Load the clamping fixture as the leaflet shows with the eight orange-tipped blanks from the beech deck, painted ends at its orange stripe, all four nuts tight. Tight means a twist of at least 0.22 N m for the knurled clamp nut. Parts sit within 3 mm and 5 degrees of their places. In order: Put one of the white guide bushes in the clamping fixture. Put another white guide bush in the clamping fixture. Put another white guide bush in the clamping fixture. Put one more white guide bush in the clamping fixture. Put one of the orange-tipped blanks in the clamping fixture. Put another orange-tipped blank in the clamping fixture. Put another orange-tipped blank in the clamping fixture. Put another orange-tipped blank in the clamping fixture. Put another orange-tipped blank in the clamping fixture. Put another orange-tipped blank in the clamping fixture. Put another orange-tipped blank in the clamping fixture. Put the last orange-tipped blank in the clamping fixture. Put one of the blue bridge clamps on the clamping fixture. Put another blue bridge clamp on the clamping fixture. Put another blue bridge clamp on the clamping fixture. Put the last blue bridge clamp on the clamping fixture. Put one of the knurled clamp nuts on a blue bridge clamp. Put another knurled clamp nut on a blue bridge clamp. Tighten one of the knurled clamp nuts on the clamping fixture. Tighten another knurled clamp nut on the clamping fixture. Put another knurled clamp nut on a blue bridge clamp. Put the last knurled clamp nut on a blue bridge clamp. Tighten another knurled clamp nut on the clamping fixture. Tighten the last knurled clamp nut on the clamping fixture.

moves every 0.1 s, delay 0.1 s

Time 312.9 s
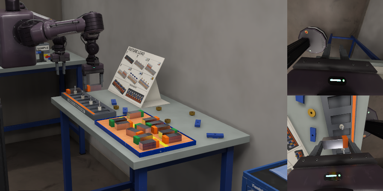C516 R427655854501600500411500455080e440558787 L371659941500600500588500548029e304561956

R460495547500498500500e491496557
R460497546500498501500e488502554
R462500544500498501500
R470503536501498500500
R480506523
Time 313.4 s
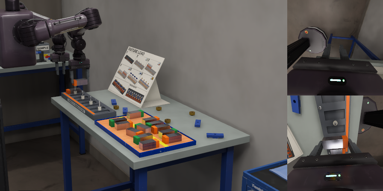C516 R408655877500600499412499452080e434558811 L371659942500600500588500548029e304562956

R489506511
hold
hold
R500498499
hold
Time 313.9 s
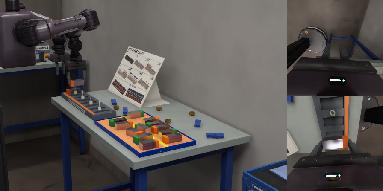C516 R404657882500600500413500451080e431560818 L371659941500600500588500548029e304561956

R499504499499500500500
R500515498496501499500
R500522497495501499500
R500523497494500499500
R500520497495500499500
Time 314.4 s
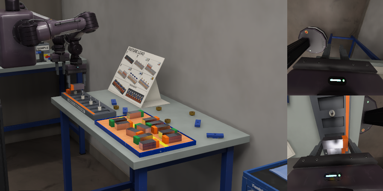C516 R404666881501600493412497452080e428565824 L371659942500600500587500548029e304561956

R499516498496500499500
R499510499e494504509
R500506498499500500500
R501502499
R502501500500500499500
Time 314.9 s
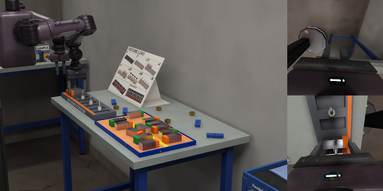C516 R404672881501599488412496452080e426568828 L371659941500600500588500548029e305561956

R502500500501500498500
R501500500502500498500
R500500501502500498500
R499500502
R498500502503500500500
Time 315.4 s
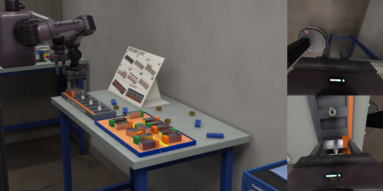C516 R404672882505599490412499452080e425568829 L371659941500600500588500548029e305561956

R499501500506500502500
R499502499507500503500
R499502498506500503500
R499501498504500502500
hold
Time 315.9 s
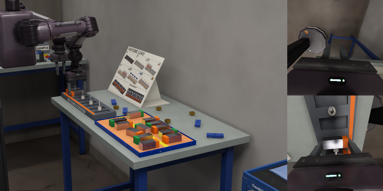C516 R404674882501600499412500452080e429569823 L371659941500600500588500548029e305561956

hold
hold
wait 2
R500499498
R500499497
hold
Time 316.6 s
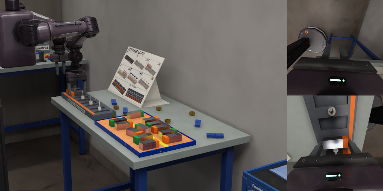C516 R404674881501600500412500452080e430569822 L371659942500600500588500548029e304561956

R500499498
hold
hold
R500500498500500500512
hold
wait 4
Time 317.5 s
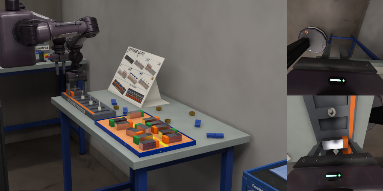C516 R404674881500600500412500452092e430570822 L371659941500600500588500548029e305561956

R499493499
R499481499
R503473493
R509470482
R517477467e514483466
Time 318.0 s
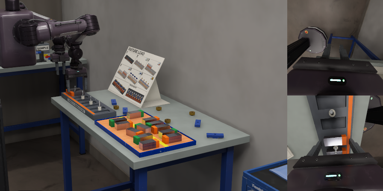C516 R405666879500600500412500452092e433564816 L371659942500600499588500548029e304561956

R525489454500501500500e516486455
R529498446e515492448
R530501444500501500500e512496443
R529501444e507497442
R529501444500501500500e502499441
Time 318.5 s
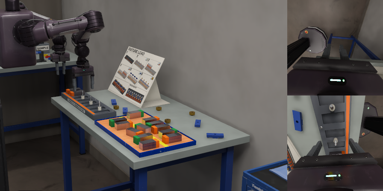C516 R420662853500600500412501453092e440559786 L371659941500600500588500548029e304562956

R530502444e497500440
R530502444500501500500e491500443
R530502444e486501445
R530501444499501500500e483511445
R529501444499502500500e479516446
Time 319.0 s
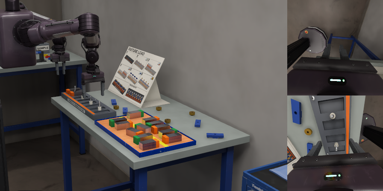C516 R435663826500600501411501454092e436559759 L371659941500600500588500548029e304562956

R530502444e477512455
R530502444500501500500e475509461
R530502444e475511466
R529502445499501499500e476513470
R530501445499502499500
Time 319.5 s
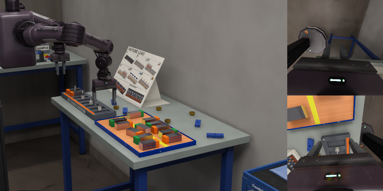C516 R454664792500600501410500457092e419568730 L371659941500600500588500548029e304562956

R530501445
R530501445
R528502446
R527502449500501500500
R522504459
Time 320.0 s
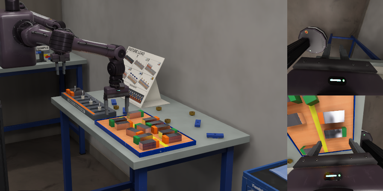C516 R470665762499600500409500458092e412572724 L371659941500600500588500548029e304562956

R515506473
R508506485499500499500
hold
hold
hold
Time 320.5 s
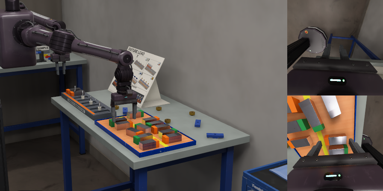C516 R477668751500600500409500459092e413572724 L371659941500600500588500548029e304562956

R499499500
R499502500
R497506501
R497510501
R498513501
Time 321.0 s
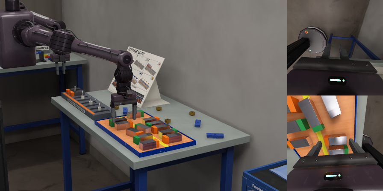C516 R476670751500600500409500459092e413572725 L371659941500600500588500548029e304562956

R499512500
R499508500
hold
R499500500
hold
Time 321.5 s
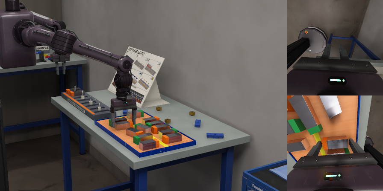C516 R476675751500600500409500459092e414572726 L371659941500600500588500548029e304562956

hold
hold
hold
R498499501
R498498502
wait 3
R499499500500500500477
hold
hold
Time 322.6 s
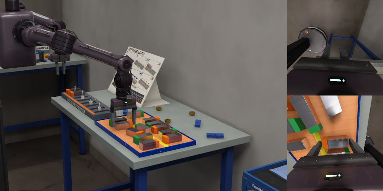C516 R476675752500600500409500459092e415572726 L371659941500600500588500548029e304562956

hold
hold
hold
R498493501
R498481501
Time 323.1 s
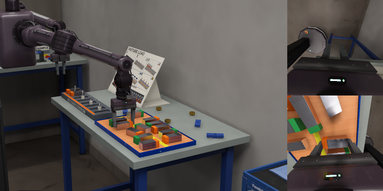C516 R476675752500600500409500459080e414572725 L371659941500600500588500548029e304562956

R495468507500498499500
R488460518500495500500
R481463533500487500500
R474475547500476500500 L498500501
R470487554499466500500
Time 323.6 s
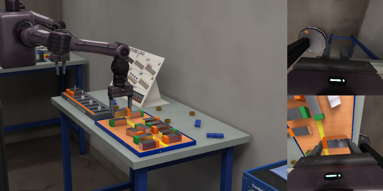C516 R470658762501600500416501446080e411572723 L371659941500600500588500548029e304562956

R468494556500459501500
R467498556500455501500
R468499556500451500500
R468499555500449500500e526487527
R469499554501448501500
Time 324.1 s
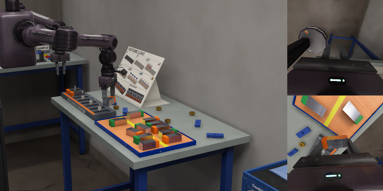C516 R455656790501600499475499403080e418569729 L371659941500600500588500548029e304562956

R470499553501448501500
R469499553500448500500
R470498552500448500500
R470499552501448500500e523490552
R469499553501448500500e519488558
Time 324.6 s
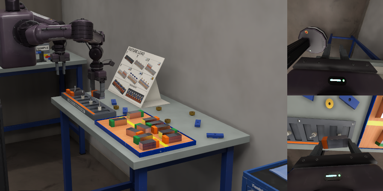C516 R437656822500600499575499434080e435562756 L371659941500600500588500548029e304561956

R468499554500449500500
R469499555500452500500
R469498556501456501500
R469499553501461501500
R471499548500468500500e492496560
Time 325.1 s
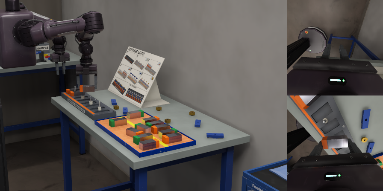C516 R420656853500600500598500520080e439559791 L371659942500600500588500548029e304562956

R477500540500477500500e490496549
R484501527501487500500
R492501513501494500500
R497499503
hold
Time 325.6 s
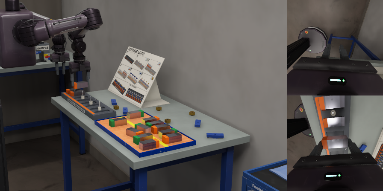C516 R411657869500600500587500549080e436558806 L371659942500600500588500548029e304562956

hold
hold
hold
hold
R500500498
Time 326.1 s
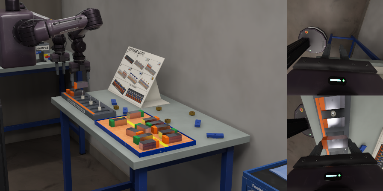C516 R411657869500600500587500549080e436558806 L371659942500600500588500548029e304562956

R501500497
hold
hold
hold
R499509498502500501500
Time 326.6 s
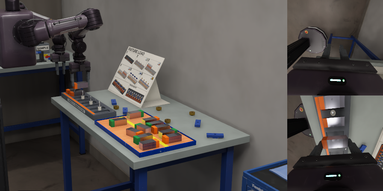C516 R411657869500600500587500549080e436558806 L371659941500600500588500548029e304562956

R499519498503501503500
R499523497504501505500
R499522498505500505500
R499518498504500504500
R500513499
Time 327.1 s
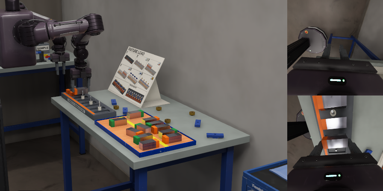C516 R411668868493600506588503548080e438566801 L371659941500600500588500548029e304562956

R499508500501500501500
R499504499
R501501499
R503500500501500499500
R502500500502500498500
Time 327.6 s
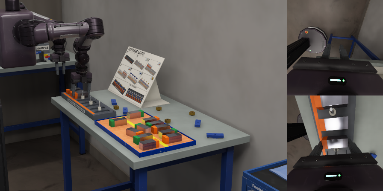C516 R411672869492599507588504548080e439568801 L371659942500600500587500548029e304562956

R501500498502500497500
R501500497
R501499496500500498500
R500500496497500498500
R499501498494500497500
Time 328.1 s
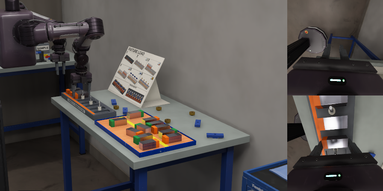C516 R412672868495599509587500548080e439568801 L371659942500600500588500548029e304562956

R498503499494500496500
R498502500495500497500
hold
R499499499
hold
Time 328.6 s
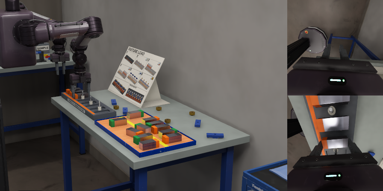C516 R411673868500600500588500548080e436568809 L371659942500600500588500548029e304562956

hold
R499499499500500499512
hold
R500499499
hold
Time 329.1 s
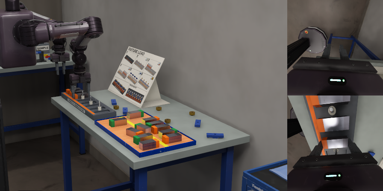C516 R411674868501600500587499548080e436568809 L371659942500600500588500548029e304562956

hold
hold
R499498499
R499488498
R500477497
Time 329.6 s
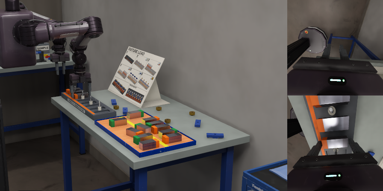C516 R411673869501600500587499548092e436567809 L371659942500600500588500548029e304562956

R504469494500501501500
R511467487500504501500
R522476475500512500500
R533489463500521500500e507493458
R539498456500529500500
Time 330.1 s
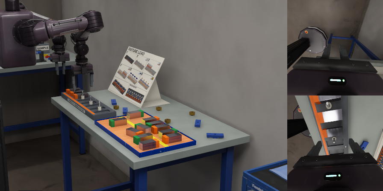C516 R416659863500600500591500540092e438560798 L371659942500600499588500548029e304562956

R541501454500534500500
R541503453500538500500
R541503453500541500500
R541503454500544500500
R542503454499546500500e492506464
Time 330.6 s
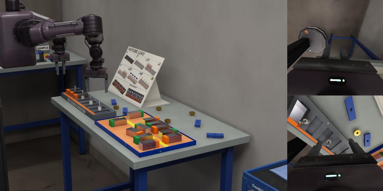C516 R441660836500600501594500467092e438563765 L371659941500600500587500548029e304562956

R542503454499547500500e491505469
R541503455500548499500e490507472
R541503454500549499500e490508475
R542502454500549500500e492507482
R542503454500549500500e494506487
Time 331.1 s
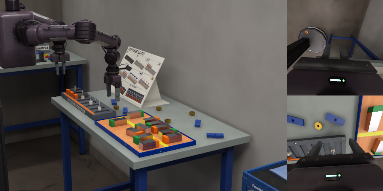C516 R465662811500600500530500405092e432566749 L371659941500600500588500548029e304561956

R541503455500547500500e496506492
R541502455500545499500e498505496
R540502455499543499500
R540503454499540500500
R540503456500536500500
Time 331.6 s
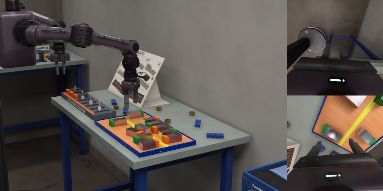C516 R488664786500600500446500416092e431570746 L371659941500600500588500548029e304561956

R539503458500530499500
R535504462499524499500
R525505472499516499500
R515506484500508499500
R506504493500503499500
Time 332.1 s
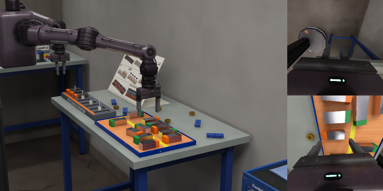C516 R507667766500600500414500450092e437575758 L371659941500600500588500548029e304561956

hold
hold
hold
hold
R498499501
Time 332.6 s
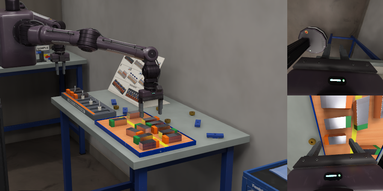C516 R508668765500600500413500451092e437575758 L371659941500600500588500548029e304561956

R497499502
hold
R498499500
hold
hold
R498504500
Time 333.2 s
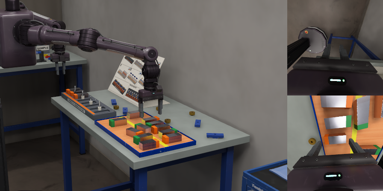C516 R508668765500600500413500451092e437575758 L371659941500600500588500548029e304561956

R498509499
R498513500
R498514500
R498510500
R498505500
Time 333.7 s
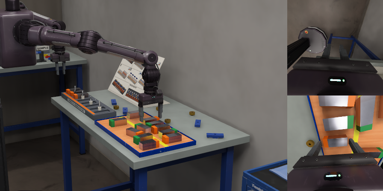C516 R508673765500600500413500451092e437578760 L371659941500600500588500548029e304561956

R498502500
hold
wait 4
R498498499
hold
hold
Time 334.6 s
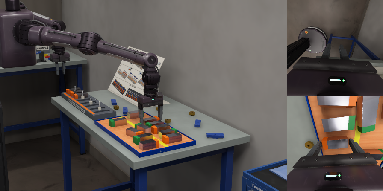C516 R508675765500600500413500451092e437579761 L371659941500600500588500548029e304561956

hold
R497499500500500500477
hold
hold
hold
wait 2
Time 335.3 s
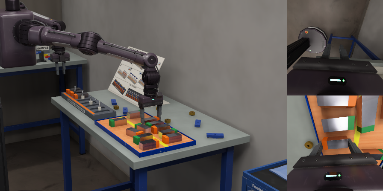C516 R508675765500600500413500451080e437579760 L371659941500600500588500548029e304561956

R496493503500499500500
R493483506500498500500
R483476515500491500500
R469475528500480500500
R460479539500470500500
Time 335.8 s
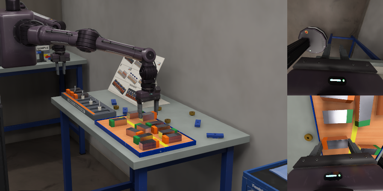C516 R501667772500600500422500438080e433573750 L371659941500600500588500548029e304561956

R455485544500463500500
R454490546500457501500
R454492546500453501500e499491499 Le503498500
R455493546500450501500
R455493544500448500500
